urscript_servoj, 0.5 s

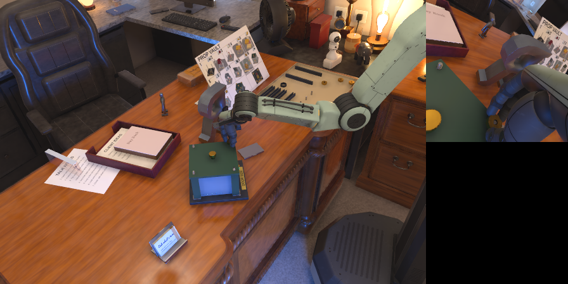R joints -29 25 84 -36 -97 69, 649 182 151, 0 0 -100, 66 -75 0, 17, tips 17 36 148, 31 71 149, 8 74 150, -13 51 68. Torso joints 727. Base. Camera 243 1076 983, 36 -67 -65, -91 -41 -8
servoj([-0.5056, 0.4284, 1.4682, -0.6356, -1.6998, 1.2018])
rq_move(217)
set_thumb([0.017, 0.036, 0.148])
set_index([0.031, 0.071, 0.149])
set_middle([0.008, 0.074, 0.150])
set_ring([-0.013, 0.051, 0.068])
set_torso([0.727])
set_base([0.000, 0.000, 0.0000])

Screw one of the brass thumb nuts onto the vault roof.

servoj([-0.5056, 0.4301, 1.4654, -0.6366, -1.7030, 1.2058])
rq_move(176)
set_thumb([0.018, 0.027, 0.148])
set_index([0.030, 0.084, 0.149])
set_middle([0.009, 0.084, 0.150])
set_ring([-0.013, 0.050, 0.073])
set_base([0.000, 0.000, 0.0002])
